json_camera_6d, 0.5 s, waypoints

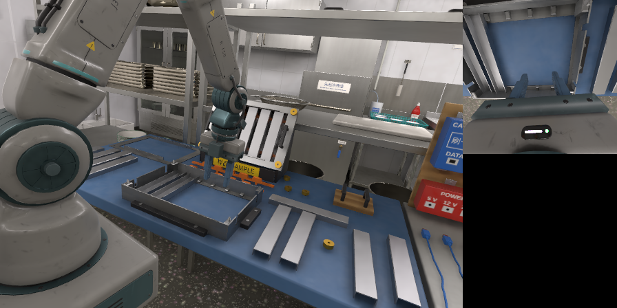R -40 67 718, -16 92 36, 89 30 -35, 50. Base. Camera 1221, 11 -94 -32
{"arm": {"position": [-0.040, 0.067, 0.718], "rotation": [0.425, -0.263, 0.866, 0.890, 0.295, -0.347], "gripper": 0.050}, "base": [0.000, 0.000, 0.000]}

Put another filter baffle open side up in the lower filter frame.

{"arm": {"position": [0.083, 0.132, 0.568], "rotation": [0.412, -0.265, 0.872, 0.906, 0.223, -0.360], "gripper": 0.050}, "base": [0.000, 0.000, 0.000]}
